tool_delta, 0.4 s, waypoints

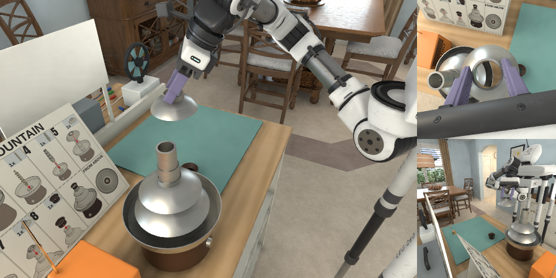R -77 282 522, -52 86 0, -1 0 100, 45. Base. Camera 654, 0 62 79, 100 0 0

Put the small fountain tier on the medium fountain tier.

R510401493510501483485 B500500500
